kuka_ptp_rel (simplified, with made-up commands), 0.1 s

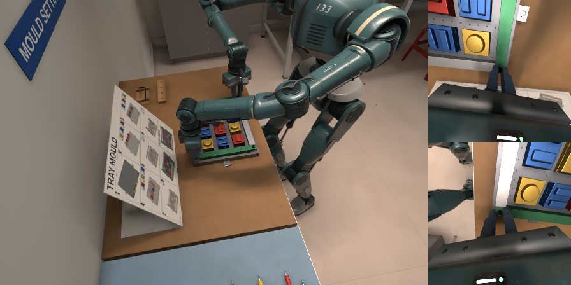R joints 74 38 -100 122 -111 81 -9, 327 -109 50, 0 0 -100, 99 12 -1, 17. L joints 78 10 -92 45 -95 79 -166, 602 111 54, -1 0 -100, 36 93 0, 8. Torso joints 430. Base. Camera 750 720 832, -22 -61 -76, -91 41 -6

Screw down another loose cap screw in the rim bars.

R: PTP_REL {A1 -1.39, A2 0.17, A3 1.54, A4 -0.09, A5 -0.47, A6 1.00, A7 11.23}
R: GRIP(0.5)
L: PTP_REL {A1 -0.08, A2 -0.01, A3 0.20, A4 0.00, A5 -0.18, A6 0.09, A7 12.12}
L: GRIP(23.2)
